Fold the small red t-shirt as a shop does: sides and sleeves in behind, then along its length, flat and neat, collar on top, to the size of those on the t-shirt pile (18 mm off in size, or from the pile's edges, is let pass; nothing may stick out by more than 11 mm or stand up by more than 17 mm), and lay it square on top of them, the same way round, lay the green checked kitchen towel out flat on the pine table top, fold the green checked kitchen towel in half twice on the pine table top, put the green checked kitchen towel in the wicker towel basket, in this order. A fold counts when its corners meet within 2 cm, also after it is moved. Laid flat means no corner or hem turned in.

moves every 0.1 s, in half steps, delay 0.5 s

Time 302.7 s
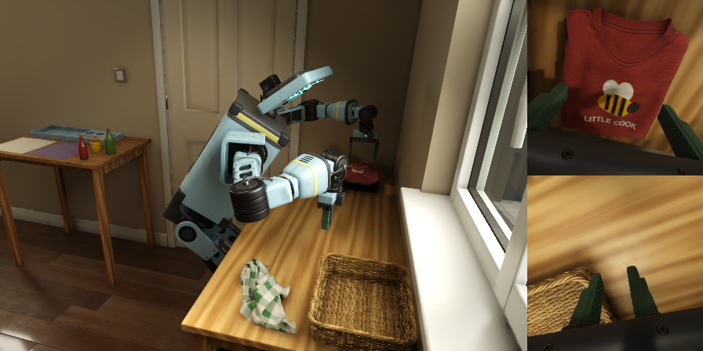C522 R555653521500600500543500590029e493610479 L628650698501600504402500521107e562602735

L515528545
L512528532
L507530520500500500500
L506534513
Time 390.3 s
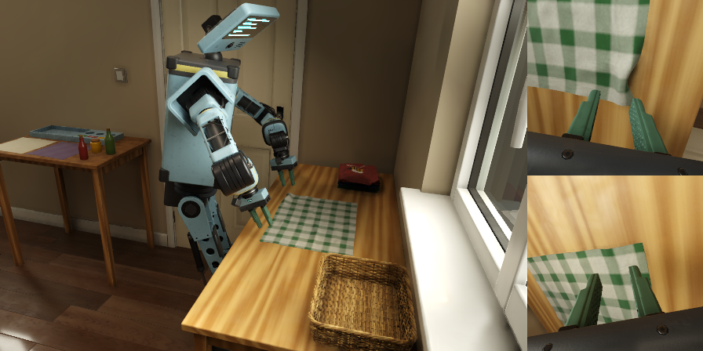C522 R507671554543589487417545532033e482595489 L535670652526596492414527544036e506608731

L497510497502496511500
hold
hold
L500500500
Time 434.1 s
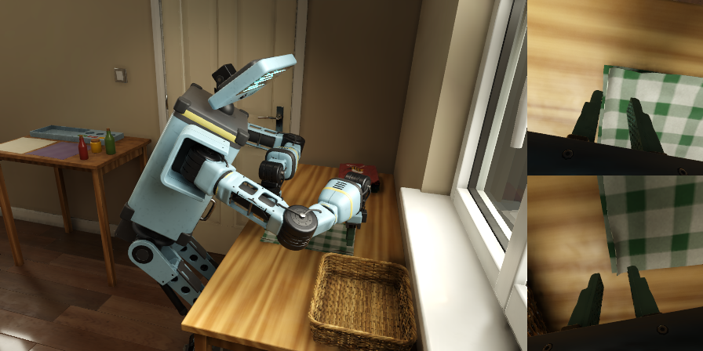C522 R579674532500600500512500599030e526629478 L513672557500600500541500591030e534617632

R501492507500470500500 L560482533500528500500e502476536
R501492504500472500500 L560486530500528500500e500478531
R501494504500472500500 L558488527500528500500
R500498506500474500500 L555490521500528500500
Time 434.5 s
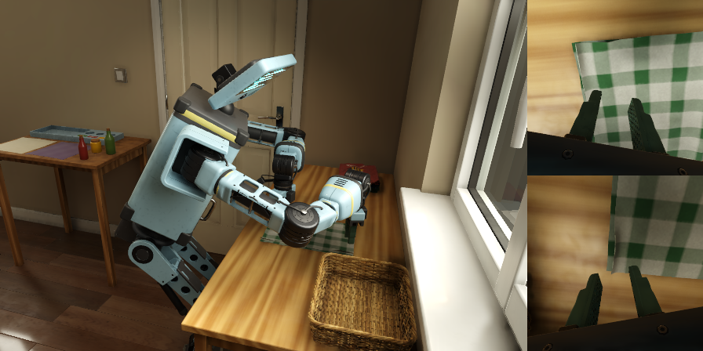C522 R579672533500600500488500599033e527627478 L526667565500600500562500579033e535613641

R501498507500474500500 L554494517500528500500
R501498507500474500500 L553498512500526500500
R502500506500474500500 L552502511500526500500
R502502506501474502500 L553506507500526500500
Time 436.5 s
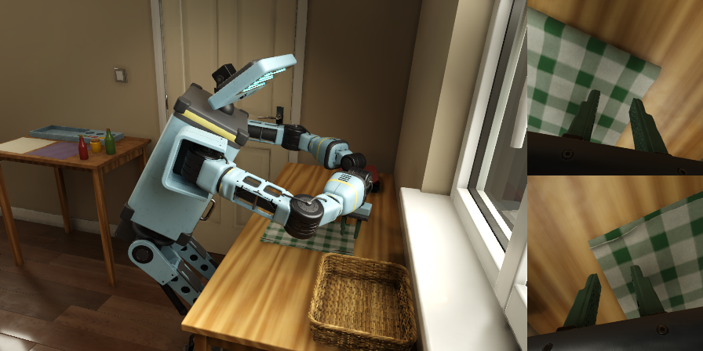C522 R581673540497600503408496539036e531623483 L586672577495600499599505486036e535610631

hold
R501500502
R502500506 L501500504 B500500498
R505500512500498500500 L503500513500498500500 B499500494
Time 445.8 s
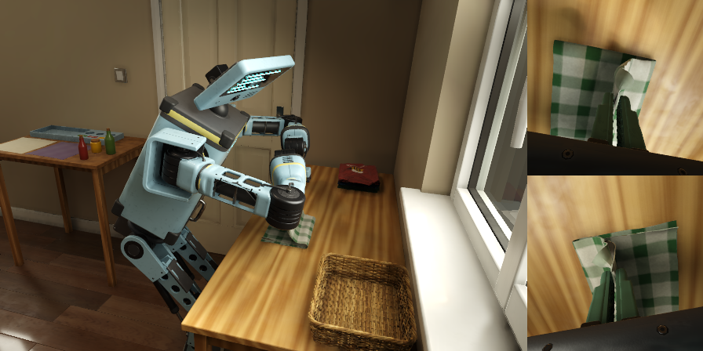C522 R527664554512599497404512527005e517616479 L537663592512599496596487473006e534609671

R494508502 L498508504
R487516506499500498500 L491516505502500499500e500500503
R482522507497500497500 L485522505500500497500
R480524507497500497500 L483524504500500494500
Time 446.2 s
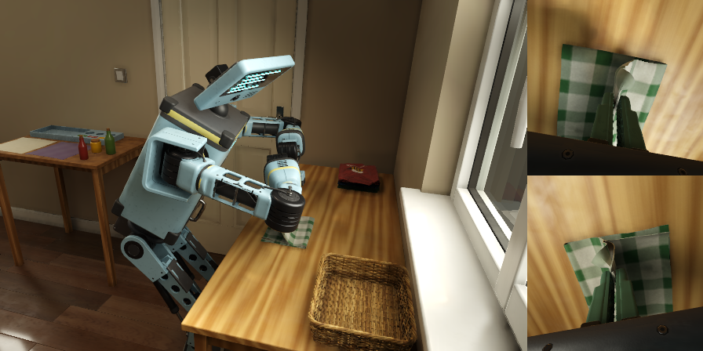C522 R524667555514599497405514527005e517618480 L534666593513599495595486473006e533610672

R479524510 L483524504
R481524508499500496500 L484522506500500497500
R482522507 L483522504
R484520506499500496500 L484522503499500496500
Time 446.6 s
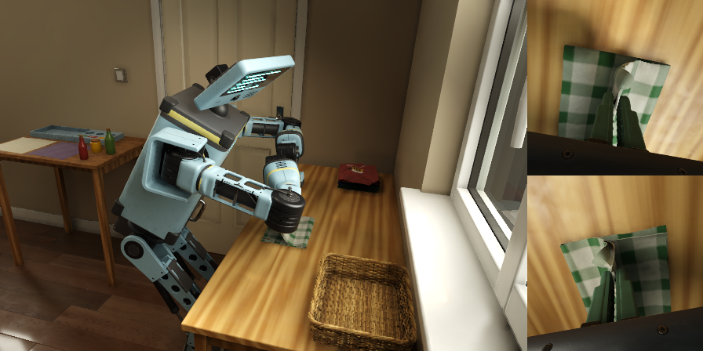C522 R521670556515599496405515527005e517619482 L532669593514599495595485473006e533611672

R485520505 L487522503
R487520503500500497500 L487520503500500497500
R487520503500500497500 L487518503
R490518503 L490518503499500498500
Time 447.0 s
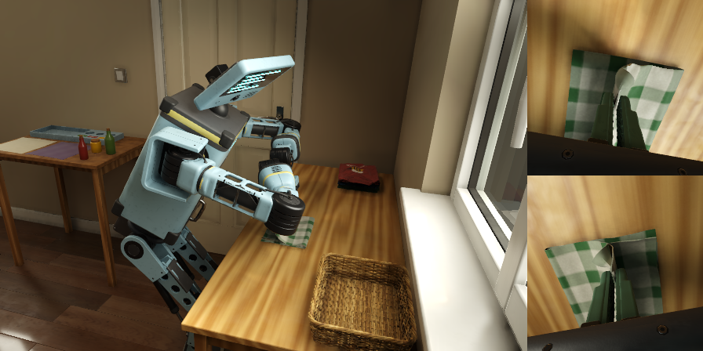C522 R517675557517598495405518527005e517623484 L528674594517598495595483473006e532615672

R491516502499500498500 L491516502
R494514502 L491514502
R494512502 L493514501
R493512501 L494512502
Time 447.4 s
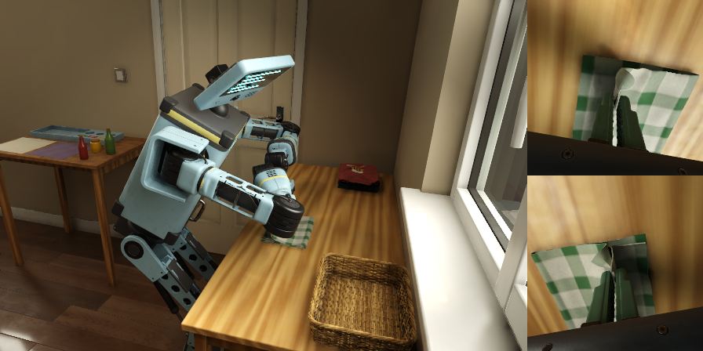C522 R514679558519598495406520527005e517626486 L525678595519598495594480473006e532618672

R496510501 L496510501
R496508501 L496508501
hold
hold
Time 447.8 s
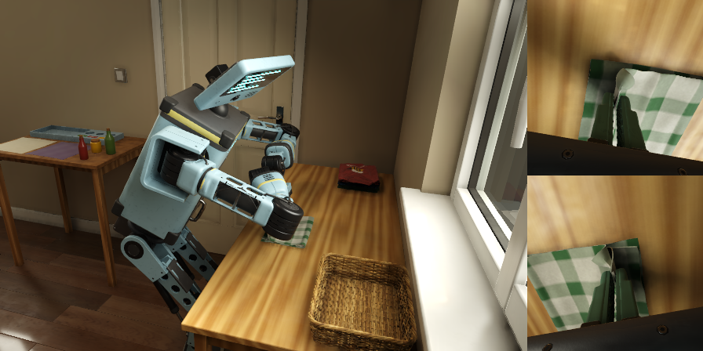C522 R512682559520598494406521527005e516628487 L523682596520598495594480474006e531620673

hold
R498500501501500504510 L498500501500500503503
R496500501501500507513 L496500501502500506512
R496500501502500509500 L496498501502500509500
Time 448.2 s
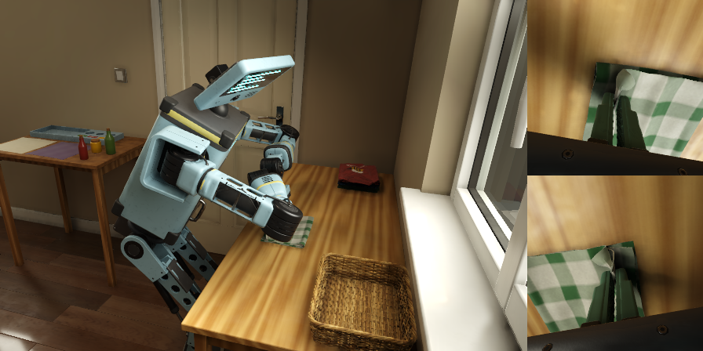C522 R511685559520598494406521527005e516630487 L522684596520598495594480474006e530622673

R494500502502500509500 L494498500502500509500
R491500502502500509500 L494500502502500509500
R491500502504498507500 L491500502502500509500
R491500502504500507500 L490500503504500507500
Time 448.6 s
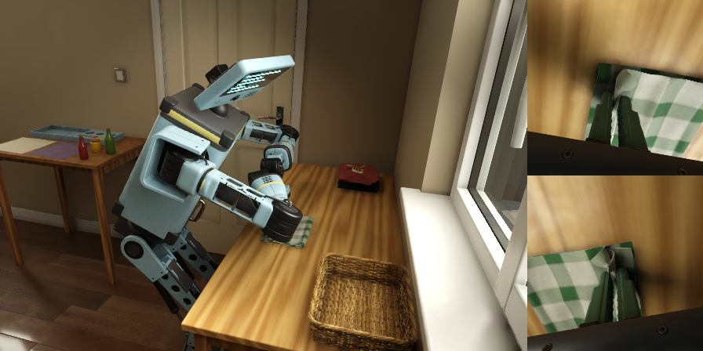C522 R511685559517598495405518527018e516630487 L522684596517598495595482473018e530621673

R490500503502500509500 L490502503504500507500
R487502503501500507500e501498502 L490502503501500507500
R487502503501500507500 L487502503501500507500
R487500503502500506500 L484500503502500506500
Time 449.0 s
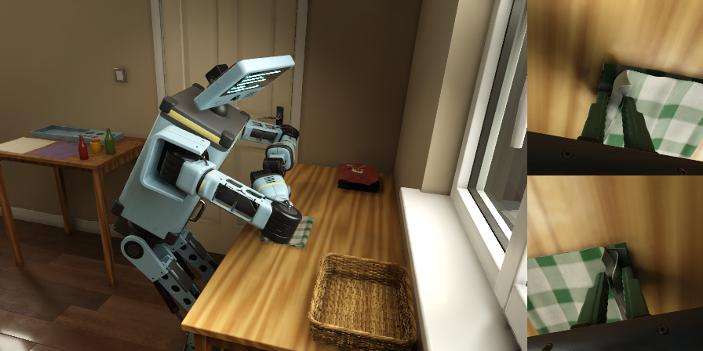C522 R509685560510599497404511527018e515630486 L520683596510599497596490473018e530621673

R485500505502500506500 L484500503502500506500
R484502503501500504500 L484500506502500506500
R484502503501500504500 L484502506501500504500
R485500505501500504500 L485502505501500504500
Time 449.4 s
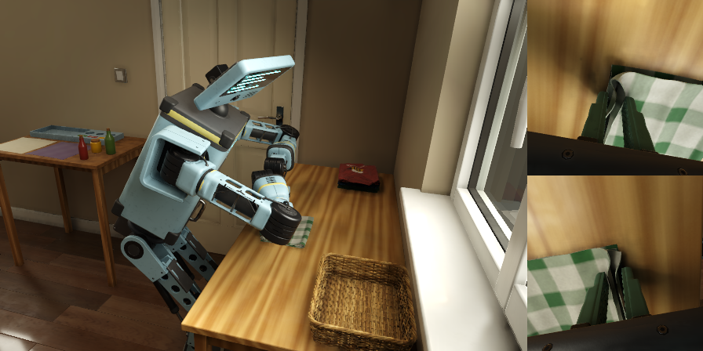C522 R506685560505600499404505527018e515630486 L517684597505600499596495473018e530621673

R487498503500500503503 L489500502500500503503
R491496502 L491494502
R494492502500500500503 L494490502500500500503
R496484501 L496486501
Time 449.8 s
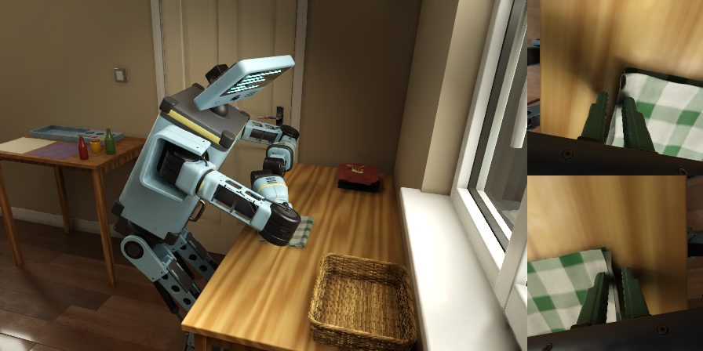C522 R503685561502600500404502527018e514632486 L514684598501600500596499473018e530622673

R497480500500500500504 L497480500500500500503
R502478499 L503476500e506480498
R506474498500500500503 L507474499500500500504
R513472497 L510472497
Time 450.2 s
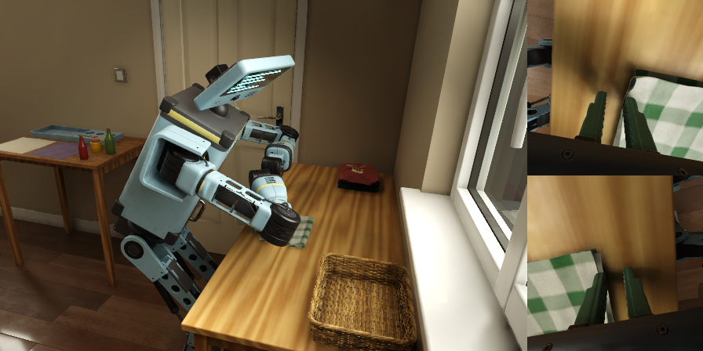C522 R501684562500600500404500527024e515632487 L512683599500600500596500473024e530622673

R516470497500500500503 L515470495500500500503
R515472495 L515472495
R512478495 L513478497
R506488498 L509488498
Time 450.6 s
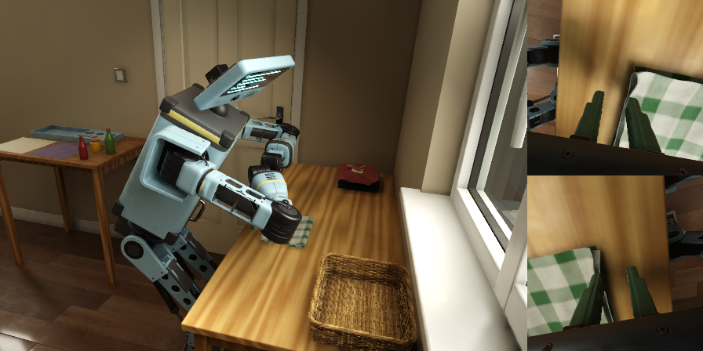C522 R501679562501600500404501527031e516630487 L513678599500600500596500473031e531618673

hold
L500500500
hold
R502502499500500500495 L501502502500500500495
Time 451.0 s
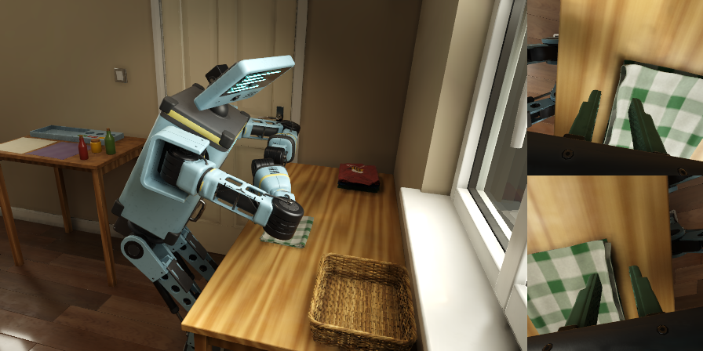C522 R504673561500600500404500527034e517626486 L516672598500600500596500473034e532615673

R509508495 L510508502
R516516488500500500491 L520516504501498502492
R521522485 L525522508
R524526482501500502495 L529526509500500500495
R521526485 L526526506
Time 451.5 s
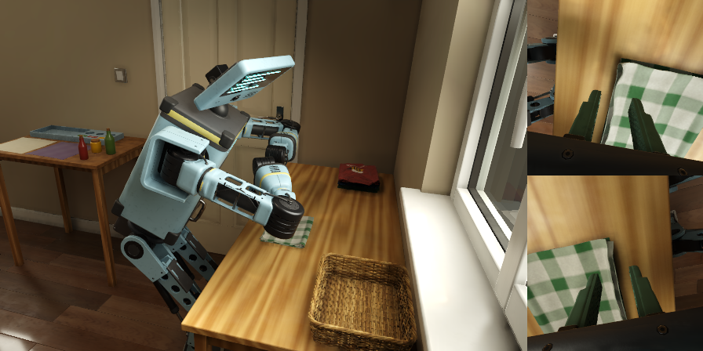C522 R505672561501600500404501527033e517626486 L516671598500600500596500473032e532614673

R516526488 L521526503
R510526494 L513526502
R506524498 L506524500
R498516501 L497516500
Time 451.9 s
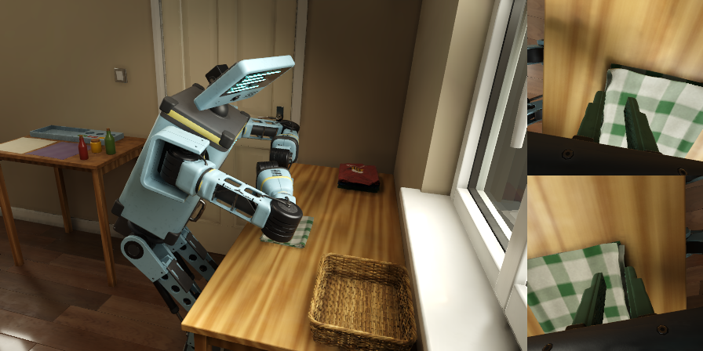C522 R509677557500600500404500527019e515627481 L521676599500600500596500473019e531616675

R493510504 L493510501
R490506503 L489506502
R487504503 L485506505
R487504503 L487504503
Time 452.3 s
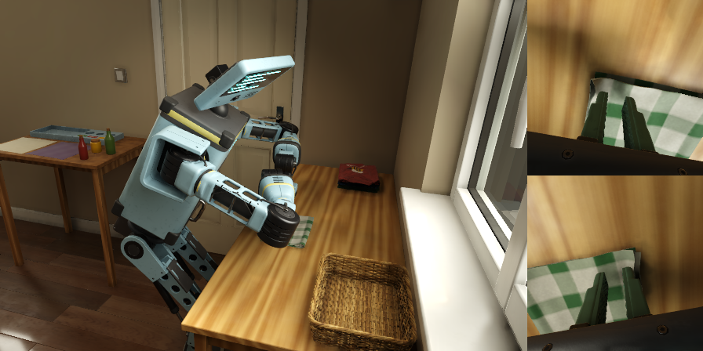C522 R512683556500600500404500527019e513629479 L524682600500600500596500473019e530618676

R487506503 L490504503
R490506503e501498504 L490506503
R494504502 L493506504
R497504500 L497504500
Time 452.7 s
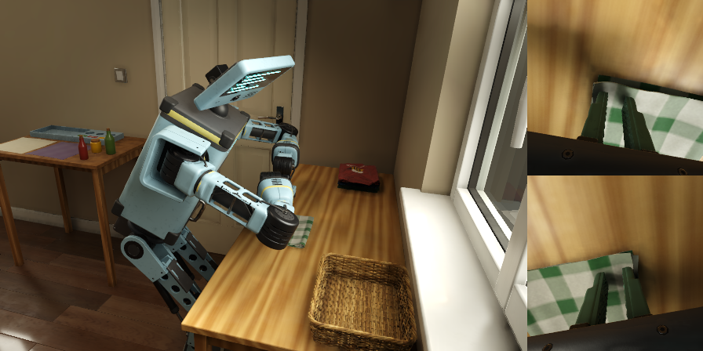C522 R509684556500600500404500527019e512631480 L522684600500600500596500473019e529620676

R499506498 L500506500
R500504500 L500504500
hold
hold
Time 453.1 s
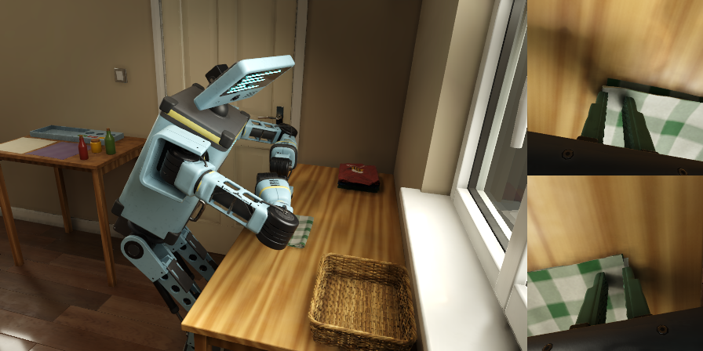C522 R507686557500600500404500527019e513631481 L520685601500600500596500473019e529620676

hold
R500502500 L500502500
hold
hold
R500502500500500500495 L500502500500500500495
